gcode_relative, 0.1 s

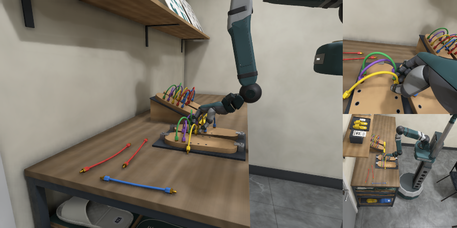R 507 108 56, 31 45 -84, 92 -37 15, 15, tips 15 32 124, 24 61 126, 7 62 125. Base. Camera 219 822 307, 48 -84 -25, -87 -50 1

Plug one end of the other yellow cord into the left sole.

G91 G1 X0.0 Y0.0 Z0.0 A0.0 B0.0 C0.0 S6.4
